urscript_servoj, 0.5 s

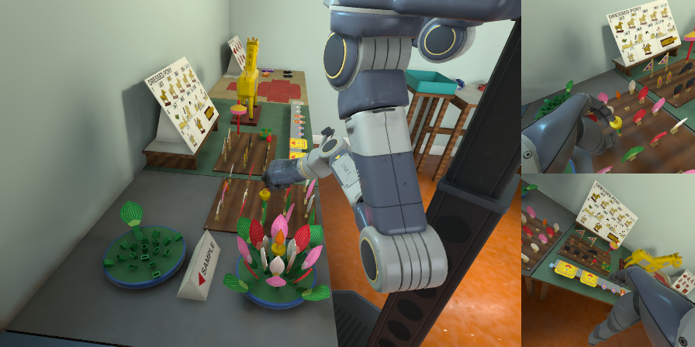R joints 0 105 99 110 -74 -102 -133, 361 -400 329, 0 0 -100, 91 42 0, 96, tips 15 -12 123, 21 106 124, 4 106 125, -13 107 122, -28 104 102. L joints -30 -36 -16 121 -54 -58 97, 305 100 126, 32 -27 -91, -84 -53 -14, 18, tips 14 -30 124, 24 -64 125, 6 -63 125, -10 -40 66, -21 -39 59. Torso joints 636. Base. Camera -132 666 604, 57 -63 -53, -72 -69 5
servoj([-0.0033, 1.8288, 1.7224, 1.9207, -1.2917, -1.7884, -2.3144]) # right
rq_move(0) # right
set_thumb([0.015, -0.012, 0.123]) # right
set_index([0.021, 0.106, 0.124]) # right
set_middle([0.004, 0.106, 0.125]) # right
set_ring([-0.013, 0.107, 0.122]) # right
set_little([-0.028, 0.104, 0.102]) # right
servoj([-0.5187, -0.6309, -0.2736, 2.1059, -0.9386, -1.0172, 1.6938]) # left
rq_move(207) # left
set_thumb([0.014, -0.030, 0.124]) # left
set_index([0.024, -0.064, 0.125]) # left
set_middle([0.006, -0.063, 0.125]) # left
set_ring([-0.010, -0.040, 0.066]) # left
set_little([-0.021, -0.039, 0.059]) # left
set_torso([0.636])
set_base([0.000, 0.000, 0.0000])

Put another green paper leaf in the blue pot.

servoj([-0.0051, 1.8304, 1.7201, 1.9197, -1.2927, -1.7883, -2.3113]) # right
servoj([-0.4972, -0.7700, -0.1494, 1.9473, -1.1948, -0.7924, 2.1216]) # left
set_index([0.024, -0.063, 0.125]) # left
set_little([-0.022, -0.039, 0.059]) # left
set_torso([0.635])
set_base([0.000, 0.000, -0.0004])
